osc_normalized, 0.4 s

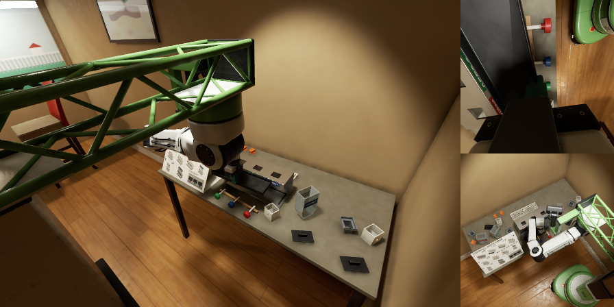R 601 185 170, 0 0 -100, -100 -5 0, 2. Base. Camera -17 -345 890, 62 55 -55, 62 -78 -8

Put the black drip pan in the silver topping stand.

[0.371, -0.007, -0.418, -0.002, 0.006, -0.058, 1.00, 0.000, 0.000, 0.000]
